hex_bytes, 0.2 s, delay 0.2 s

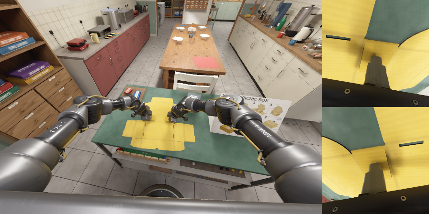R 74 728 519, -21 91 35, -18 32 -93, 0. L -87 729 534, 26 91 31, -2 -32 95, 0. Base. Head 2 49. Camera 753, 0 75 66, 100 0 0

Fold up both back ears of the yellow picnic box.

9D97AE7107C490C8BFFFF9D185B70C84E90A73BFFF800800800800800
